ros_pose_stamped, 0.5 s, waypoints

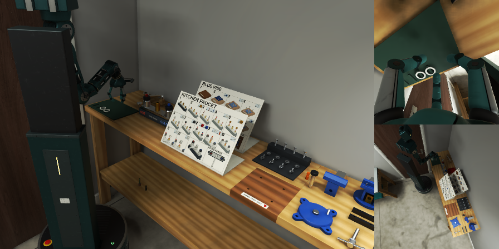R 403 -188 99, 0 -1 -100, -97 24 0, 50, tips 0 -33 153, 29 16 152, -29 17 153. Base. Camera -1285 -526 791, 89 -6 -45, -4 -100 5
pose: {position: {x: 0.4028, y: -0.1875, z: 0.0989}, orientation: {x: 0.618, y: -0.786, z: 0.002, w: 0.004}}
gripper: {position: 0.0495}
thumb: {thumb_x: 0.0000, thumb_y: -0.0330, thumb_z: 0.1529}
index: {index_x: 0.0285, index_y: 0.0165, index_z: 0.1524}
middle: {middle_x: -0.0288, middle_y: 0.0166, middle_z: 0.1529}
base: {forward: 0.0000, left: 0.0000, turn_left: 0.000}

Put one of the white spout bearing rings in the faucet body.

pose: {position: {x: 0.4040, y: -0.1047, z: 0.0433}, orientation: {x: 0.654, y: -0.757, z: 0.001, w: -0.002}}
gripper: {position: 0.0493}
thumb: {thumb_x: 0.0000, thumb_y: -0.0331, thumb_z: 0.1529}
index: {index_x: 0.0283, index_y: 0.0165, index_z: 0.1524}
middle: {middle_x: -0.0283, middle_y: 0.0163, middle_z: 0.1527}
base: {forward: -0.0002, left: 0.0000, turn_left: 0.000}
